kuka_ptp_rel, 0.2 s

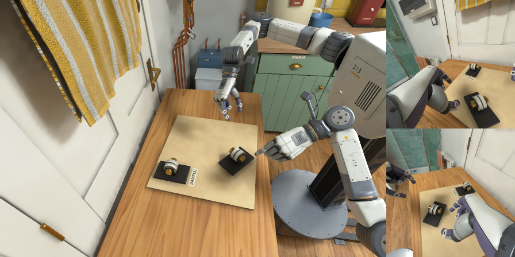R joints 95 55 -95 107 105 -47 30, 521 -115 177, -31 42 -85, 88 47 -9, 32, tips 15 14 125, 15 79 125, 6 44 74, -10 40 66, -21 39 60. L joints 45 31 -54 140 6 -106 95, 484 81 177, 44 -35 -83, -85 -45 -26, 32, tips 15 -15 124, 15 -79 125, 7 -44 74, -10 -40 66, -21 -39 60. Torso joints 658. Camera 779 467 730, -11 -69 -71, -98 20 -4

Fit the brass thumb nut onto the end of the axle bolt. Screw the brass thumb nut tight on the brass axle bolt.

END
